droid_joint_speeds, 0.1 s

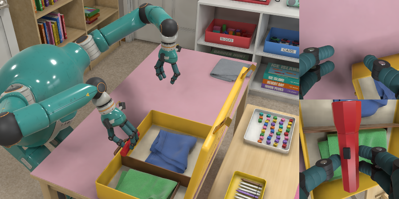R joints 141 82 -87 126 88 -79 72, 520 -183 148, 44 1 -90, 90 5 44, 19, tips 0 -18 145, 12 18 147, -12 18 146. L joints 142 80 -86 102 -66 97 34, 503 229 179, -1 -1 -100, 94 -34 -1, 39, tips 0 28 146, 12 -28 147, -12 -27 146. Torso joints 294. Base. Camera 972 -975 978, -34 74 -58, 91 41 -1

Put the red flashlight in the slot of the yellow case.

[0.04, 0.04, -0.28, -0.29, -0.29, 0.27, -0.21, 0.97, 0.000, 0.000, 0.000, 0.000, 0.000, 0.000, 0.000, 0.000, 0.000, -0.02, 0.00, -0.01, 0.00, -0.01, -0.01, -0.01, 0.70, 0.000, 0.000, 0.000, 0.000, 0.000, 0.000, 0.000, 0.000, 0.000, 0.005, 0.000, 0.000, 0.00]
